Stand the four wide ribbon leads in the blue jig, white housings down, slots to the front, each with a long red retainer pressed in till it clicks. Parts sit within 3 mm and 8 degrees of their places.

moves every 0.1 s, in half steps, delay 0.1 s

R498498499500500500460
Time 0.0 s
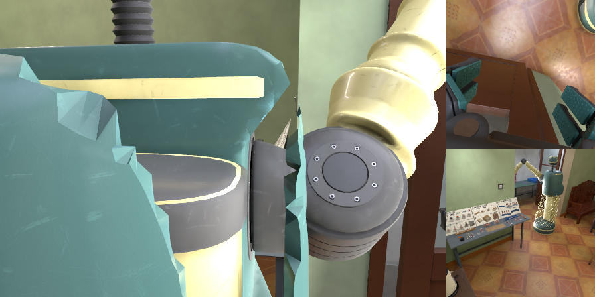C514 R661617477501600500401501513112e607464427

R493498496500500500460
R484498488500500500460
R467494474500500500460
R448492458500500500468
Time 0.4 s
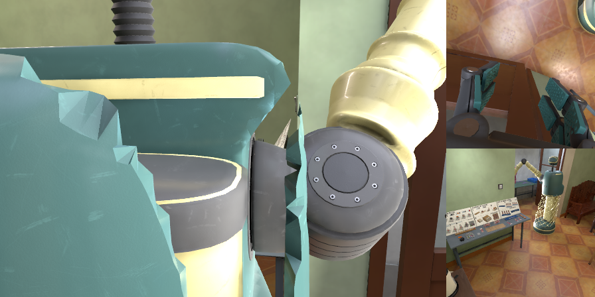C514 R659617475501600500401501513065e606463426

R432490446
R419488436
R414488429
R414490429
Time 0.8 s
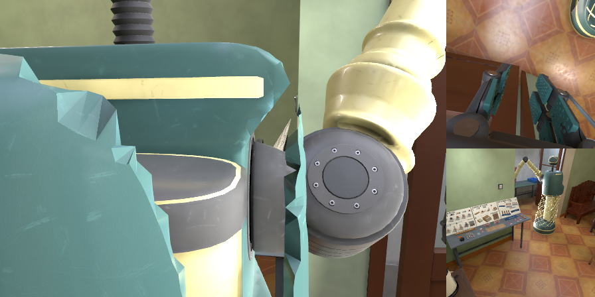C514 R646615464501600500401501513042e601454422

R413490430
R415490431
R422490436
R430490442
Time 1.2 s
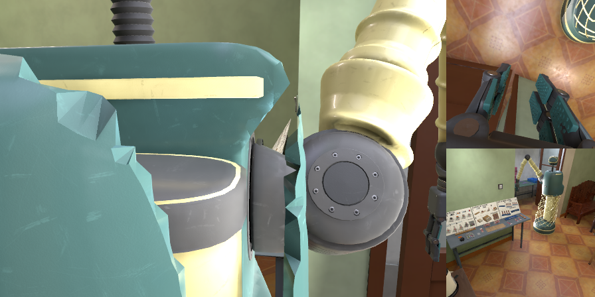C514 R624613447501600501401501513042e593444416

R446492457
R465496473
R482498487
hold
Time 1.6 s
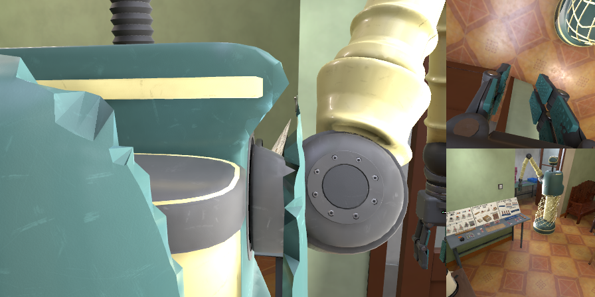C514 R614612439501600500401501513042e588439412

hold
hold
R500500500
B500500503
B500500510
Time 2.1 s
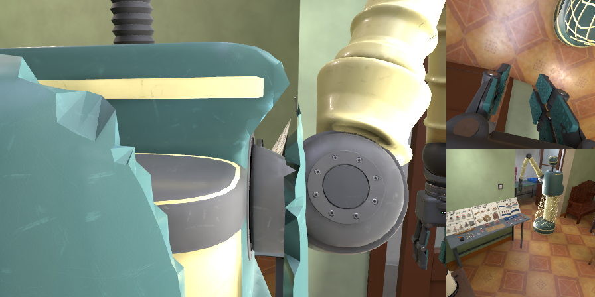C514 R614612438500600500401500513042e588439412

B500500520
R496500502 B500500530
B500500540
B500500548
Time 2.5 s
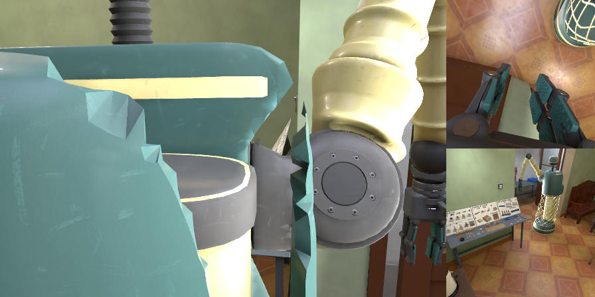C514 R609612446500600500400500507042e584439419

R499498502 B500500556
B500500563
R496498502 B500500569
B500500573
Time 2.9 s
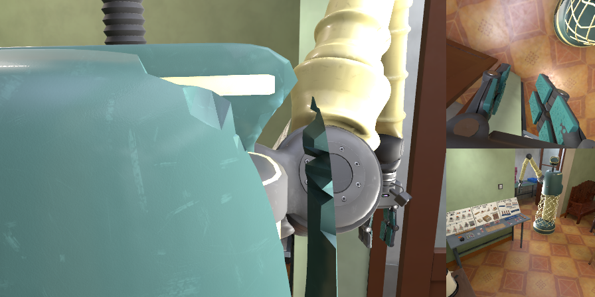C514 R590612468500600500400500491042e570439436

B500500576
B500500578
B500500579
B500500579
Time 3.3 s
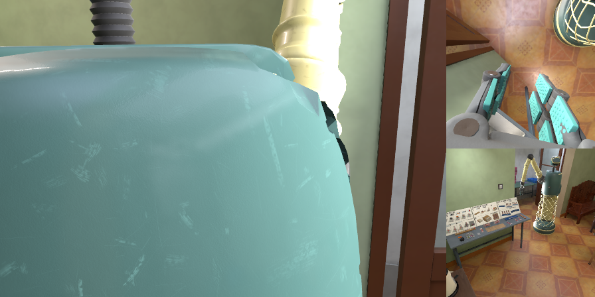C514 R562612489500600500404500471042e546439456

B500500577
B500500573
B500500568
B500500563
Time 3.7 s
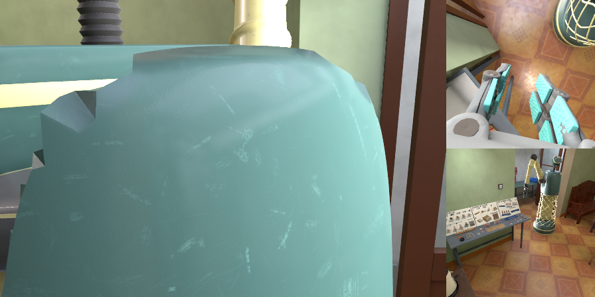C514 R521612507500600500415500447042e518439470

R501500498 B500500556
B500500548
B500500539
B500500530
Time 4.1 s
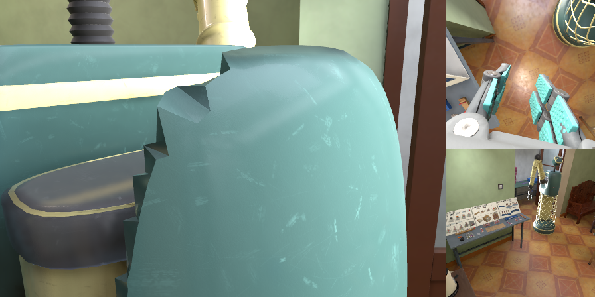C514 R492612512500600500426500433042e496439475

R503498499 B500500521
B500500511
R503500499 B501500502
B504500499
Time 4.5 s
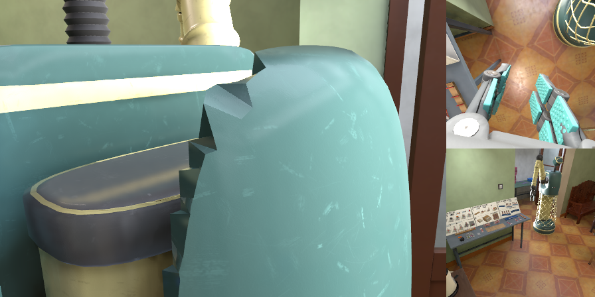C514 R481612513500600500431500428042e487439476

B507500498
B510500497
B514500497
B518500497
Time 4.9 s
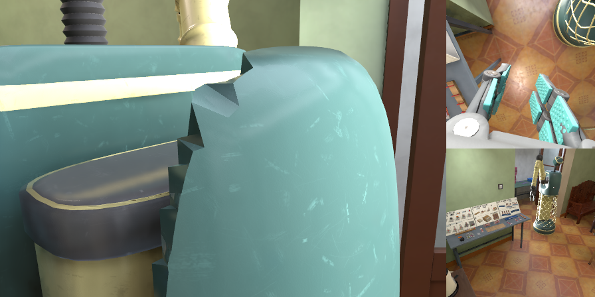C514 R480612515500600500430500428042e486439479

B521500496
B524500495
B527500495
B531500494
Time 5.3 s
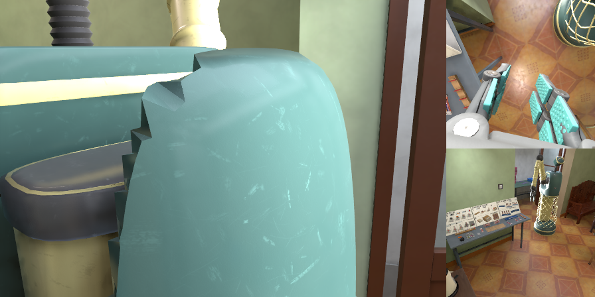C514 R476612522500600500430500429042e481439485

B534500494
B538500494
B541500493
B543500492
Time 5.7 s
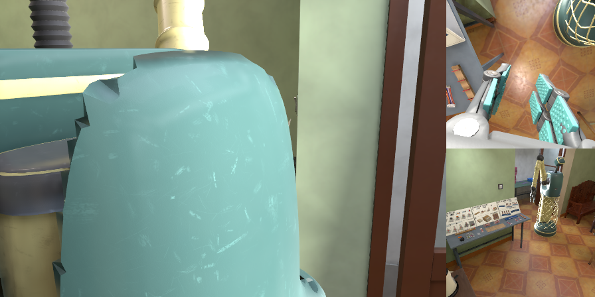C514 R468612532500600500428500430042e472439495

B546499491
B549499491
R500500500 B552500493
B554500492
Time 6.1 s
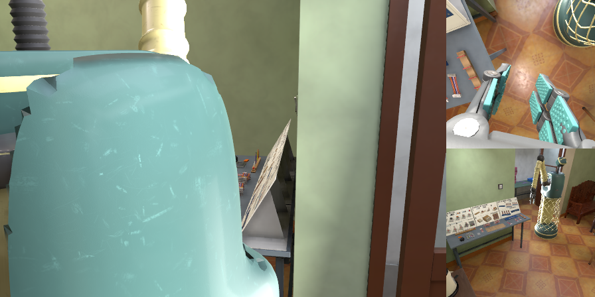C514 R459612546500600500427500432042e462439509

B556499489
B559499489
B561499491
B563499491
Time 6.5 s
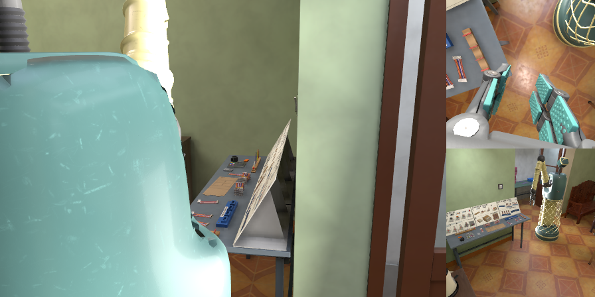C514 R447612564500600500425500434042e450439527

B564499490
B566499490
B568499489
B570499489
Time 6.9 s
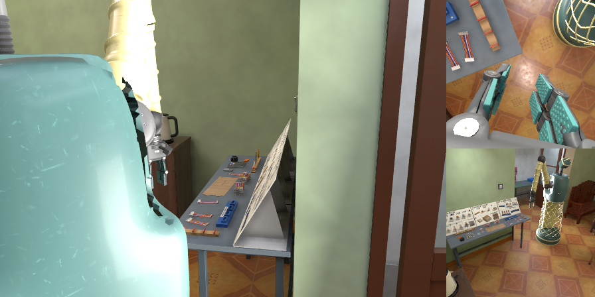C514 R434612585500600500423500437042e436439548

B571499489
B572499488
B573499488
B574499488
